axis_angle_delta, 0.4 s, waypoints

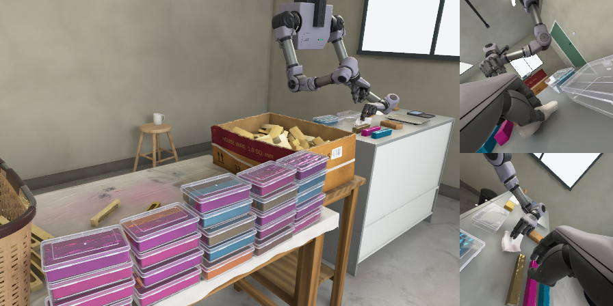R 446 -26 253, 1 8 -100, 14 99 8, 14, tips 15 32 124, 22 61 125, 5 61 125, -11 40 66, -27 37 60. L 388 144 118, -10 -59 -80, 14 79 -60, 0, tips 15 -37 126, 21 -52 126, 5 -49 127, -12 -43 56, -28 -40 51. Base. Camera 1544 -1737 589, -75 58 -32, 61 80 2

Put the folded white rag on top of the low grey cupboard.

right position: 0.0 0.0 0.0; rotation: 0.30 0.78 -0.56 0.1; gripper: 1.4; thumb: 0.0 -0.1 0.0; index: 0.0 0.0 0.0; middle: 0.0 0.1 0.0; ring: 0.0 0.0 0.0; little: 0.0 0.0 0.0
left position: -0.5 2.1 -1.6; rotation: 0.97 -0.24 -0.04 0.2; thumb: 0.1 -1.8 -0.6; index: -0.1 0.8 -0.3; middle: 0.0 0.8 -0.4; ring: 0.0 0.0 0.0; little: 0.0 0.1 0.0
base: 0.0 0.0 0.0
